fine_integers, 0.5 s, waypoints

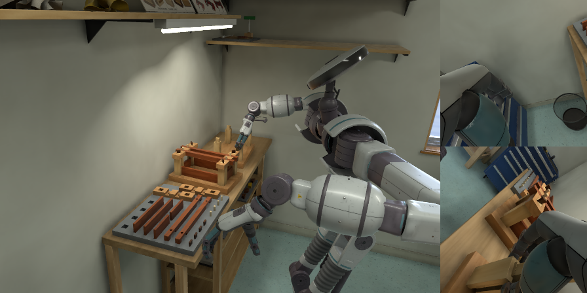R 361 -684 143, 33 -10 -94, 30 95 0, 34, tips 21 31 153, 29 84 155, 6 85 154. L 479 496 266, 0 0 -100, -100 0 0, 119, tips 22 14 152, 30 -130 154, 6 -130 154. Base. Camera 546 1305 920, -3 -93 -37, -100 2 2
36133,-68382,14266,4213,27576,-702,3372,2128,3071,15309,2931,8436,15466,558,8529,15434,47861,49646,26583,22215,-22213,-8,11900,2152,1359,15193,2990,-12964,15358,580,-13016,15447,0,0,0

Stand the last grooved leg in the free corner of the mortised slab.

36068,-68361,14334,4215,27588,-710,4070,2112,2605,15333,2933,8868,15467,555,8943,15441,47910,49618,26561,22210,-22210,-9,11900,2152,1358,15193,2991,-12961,15359,581,-13015,15447,19,-4,3
